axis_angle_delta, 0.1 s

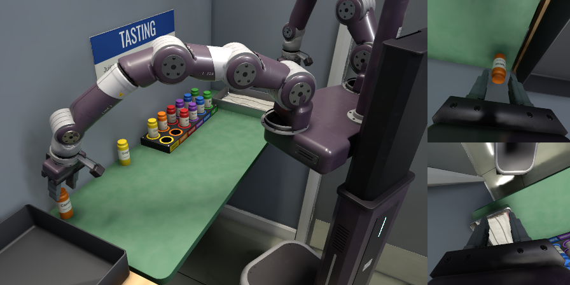R 361 -162 150, 0 0 -100, -17 98 0, 44. L 327 730 103, 30 15 -94, -42 91 1, 44. Base. Camera -466 854 706, 66 -52 -54, -61 -79 2

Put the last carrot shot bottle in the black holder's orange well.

left position: 0.4 0.2 -1.3; rotation: 0.12 -0.99 0.01 0.2
base: 0.0 0.0 0.0
